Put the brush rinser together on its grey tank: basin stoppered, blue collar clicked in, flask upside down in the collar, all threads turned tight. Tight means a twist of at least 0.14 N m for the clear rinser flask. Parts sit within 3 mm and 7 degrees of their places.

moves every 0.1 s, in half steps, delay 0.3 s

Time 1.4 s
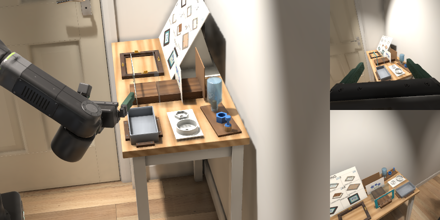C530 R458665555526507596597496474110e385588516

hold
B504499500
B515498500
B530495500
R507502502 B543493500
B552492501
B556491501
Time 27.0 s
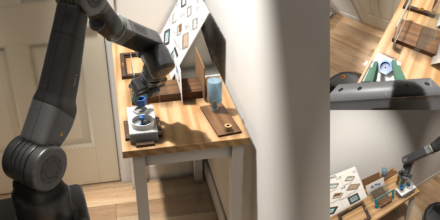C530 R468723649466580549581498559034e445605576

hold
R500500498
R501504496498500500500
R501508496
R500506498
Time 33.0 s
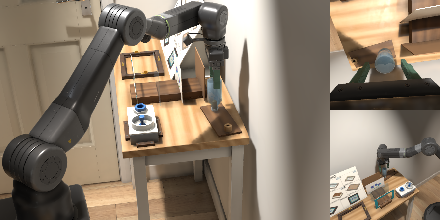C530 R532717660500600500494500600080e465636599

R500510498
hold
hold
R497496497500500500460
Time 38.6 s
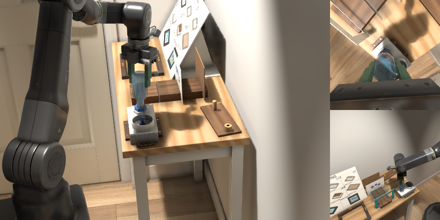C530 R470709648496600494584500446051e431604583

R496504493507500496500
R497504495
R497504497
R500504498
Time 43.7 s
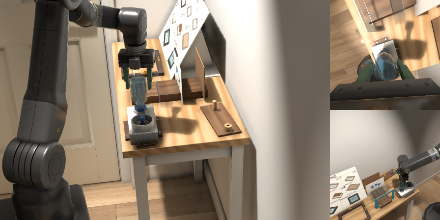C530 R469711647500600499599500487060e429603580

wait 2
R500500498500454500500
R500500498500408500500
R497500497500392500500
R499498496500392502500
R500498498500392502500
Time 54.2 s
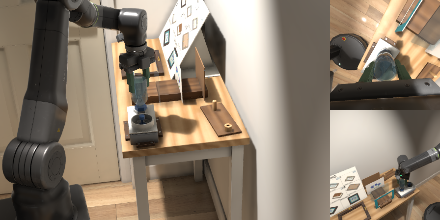C530 R469712647500600499577501564051e429603581

R500498498500526500500
R500498498500526500500
R500498498500498500500
hold
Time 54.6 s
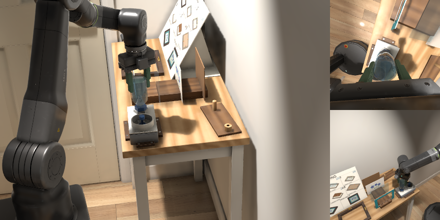C530 R469712647500600499587501549051e429603581

hold
hold
hold
R500498498502500500513
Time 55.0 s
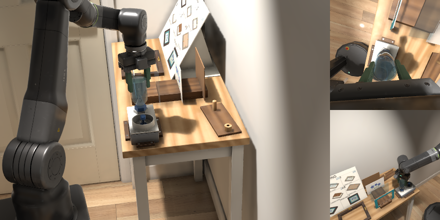C530 R469712647500600499588501548051e429603581

hold
hold
R500498498500498498500
hold
R500498498500500500500
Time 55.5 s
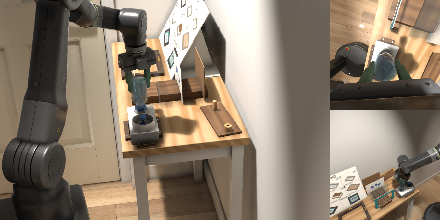C530 R469712647500600499588501548063e429603581

R500498498500500500512
R500484498
R499464496
R499444496
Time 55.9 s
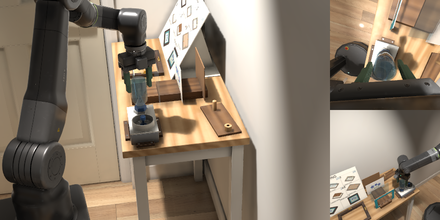C530 R469712647500600499588500548076e429603581

R500430498
R500424498
R500428498
R500442498
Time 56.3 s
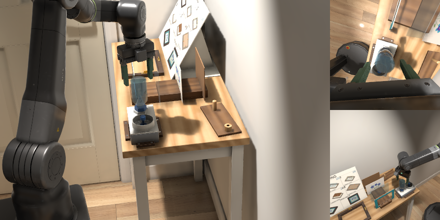C530 R469701647500600499588500548076e428600576

R500456498
R500476498
R500492498
hold
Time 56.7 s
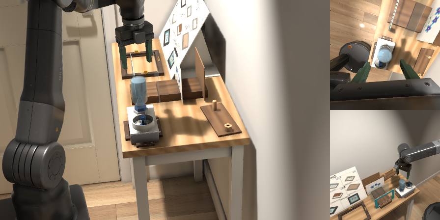C530 R469688647500600499588500548076e426598572

hold
hold
hold
hold
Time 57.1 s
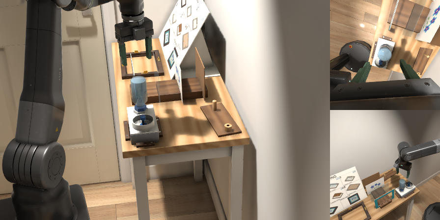C530 R469687647500600499588500548076e426597571

hold
hold
hold
hold
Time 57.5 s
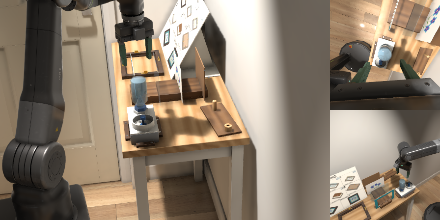C530 R469687647500600499588500548076e426597572

done
